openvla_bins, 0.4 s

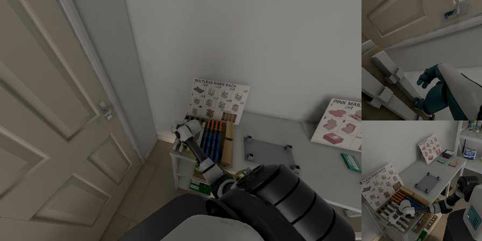R -9 81 848, 16 27 95, -95 -22 22, 28, tips 15 25 124, 24 68 125, 6 68 125, -10 40 66, -21 39 59. Base. Camera 712, 0 -70 -71

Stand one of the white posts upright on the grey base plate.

128 139 140 128 128 128 50 128 132 128 128 124 128 128 125 128 128 128 128 128 128 128 128 128 128
